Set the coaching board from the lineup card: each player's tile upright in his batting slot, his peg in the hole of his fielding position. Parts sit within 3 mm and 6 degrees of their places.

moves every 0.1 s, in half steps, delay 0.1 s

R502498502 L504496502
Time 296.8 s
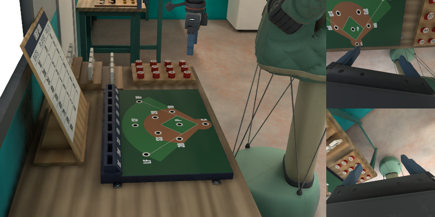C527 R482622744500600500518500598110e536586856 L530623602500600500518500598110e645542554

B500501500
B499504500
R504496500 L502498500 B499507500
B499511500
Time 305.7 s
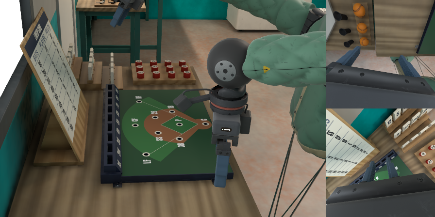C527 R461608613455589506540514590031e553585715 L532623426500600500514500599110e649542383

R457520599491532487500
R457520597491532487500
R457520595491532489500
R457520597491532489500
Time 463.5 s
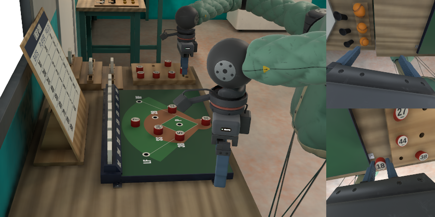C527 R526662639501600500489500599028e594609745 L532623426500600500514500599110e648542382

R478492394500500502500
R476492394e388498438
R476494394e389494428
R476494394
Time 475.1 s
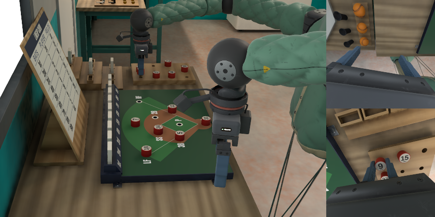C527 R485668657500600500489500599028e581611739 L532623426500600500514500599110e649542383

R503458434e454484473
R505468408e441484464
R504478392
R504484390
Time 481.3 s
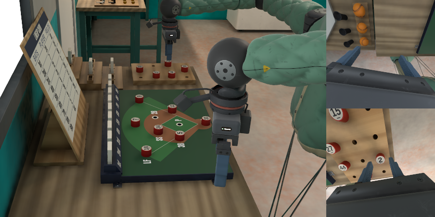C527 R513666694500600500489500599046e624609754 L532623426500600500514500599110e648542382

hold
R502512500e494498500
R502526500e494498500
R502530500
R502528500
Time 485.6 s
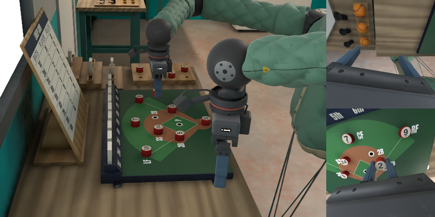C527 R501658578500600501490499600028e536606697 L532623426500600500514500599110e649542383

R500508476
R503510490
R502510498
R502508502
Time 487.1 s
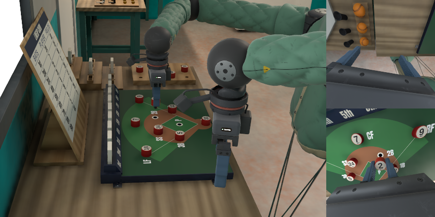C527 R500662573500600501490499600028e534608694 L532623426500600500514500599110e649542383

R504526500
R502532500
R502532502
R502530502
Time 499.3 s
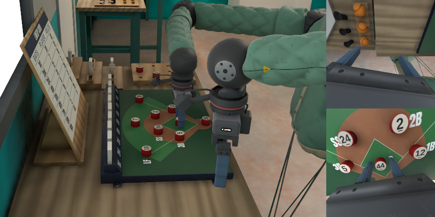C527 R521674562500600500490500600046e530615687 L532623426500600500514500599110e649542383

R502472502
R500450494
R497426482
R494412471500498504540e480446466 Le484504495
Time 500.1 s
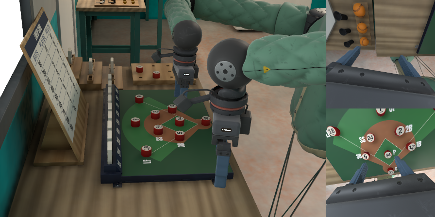C527 R518646552493600499487501599096e525596678 L532623425500600500514500599110e649542383

R489406455497492516500
R489412459497492516500
R489414459497492516500
R491426463497494516500e495450462
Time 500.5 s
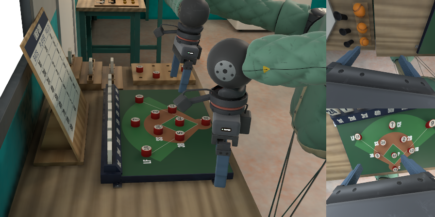C527 R515627542482598496481501598110e523584669 L532623426500600500514500599110e649542383

R492436467497494516500
R494450475497494512500
R495462480497496510500
R497476486499496508500
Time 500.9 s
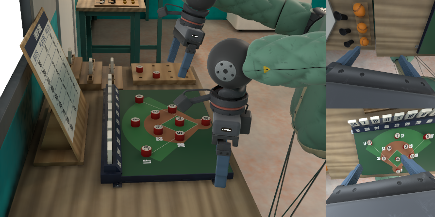C527 R513614535472596493477500597110e523575664 L532623426500600500514500599110e649542383

R499492492500498504500
R500500498
R502502500500500502500
hold
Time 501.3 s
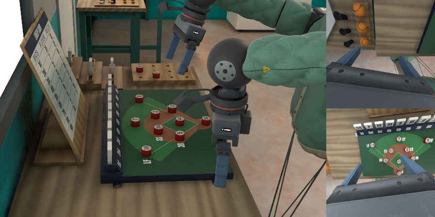C527 R512613533470595492475500597110e523575663 L532623426500600500514500599110e649542383

hold
hold
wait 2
R504496504
hold
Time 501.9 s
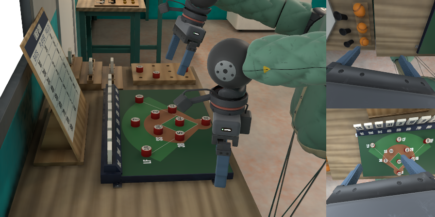C527 R512613533469595493475500597110e523575663 L532623426500600500514500599110e649542383

hold
hold
hold
hold
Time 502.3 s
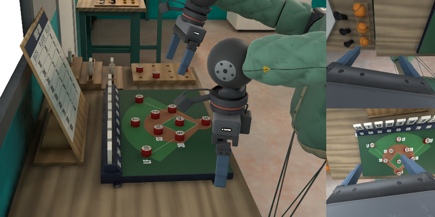C527 R512613534469595493475500597110e523575663 L532623426500600500514500599110e649542383

hold
hold
hold
hold
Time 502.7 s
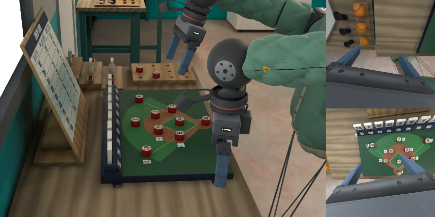C527 R512613533469595493475500597110e523575663 L532623426500600500514500599110e649542383

done
